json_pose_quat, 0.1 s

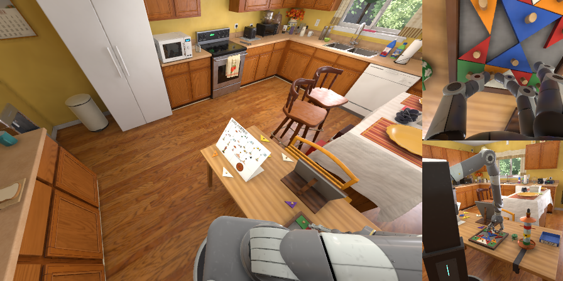R 165 -448 45, 3 5 -100, 68 73 5, 7, tips 0 -17 176, 30 94 176, 0 13 178, -30 95 176. Base. Camera 18 165 1002, 66 7 -75, 11 -99 0
{"arm": {"position": [0.165, -0.448, 0.045], "rotation": [0.006, 0.365, 0.931, 0.027], "gripper": 0.007, "thumb": [0.000, -0.017, 0.176], "index": [0.030, 0.094, 0.176], "middle": [0.000, 0.013, 0.178], "ring": [-0.030, 0.095, 0.176]}, "base": [0.000, 0.000, 0.000]}

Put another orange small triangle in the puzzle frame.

{"arm": {"position": [0.164, -0.448, 0.045], "gripper": 0.000, "thumb": [0.000, -0.012, 0.174], "middle": [0.000, 0.005, 0.175]}}
